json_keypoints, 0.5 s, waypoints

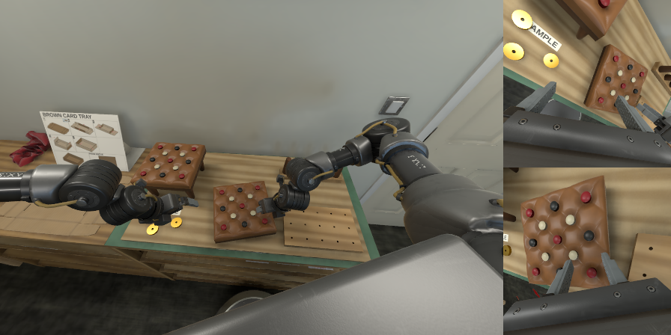R 434 -169 113, 38 22 -90, 2 -97 -23, 53. L 464 137 200, 32 -31 -90, 2 -94 33, 110. Base. Head -16 49. Camera 126 -21 746, 63 -18 -75, -27 -96 0
{"right": {"points": [388.5, -195.1, 220.6, 433.0, -133.2, 121.0, 434.3, -203.9, 104.2]}, "left": {"points": [425.6, 174.4, 307.5, 464.8, 76.1, 221.4, 462.7, 198.8, 178.5]}, "base": [0.0, 0.0, 0.000], "head": [-0.277, 0.850]}

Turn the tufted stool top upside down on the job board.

{"right": {"points": [379.8, -222.1, 203.6, 443.5, -117.4, 143.6, 468.1, -237.6, 100.8]}, "left": {"points": [419.7, 112.6, 237.9, 458.5, -1.7, 174.3, 498.0, 112.4, 126.2]}, "base": [-0.3, 0.0, 0.000]}
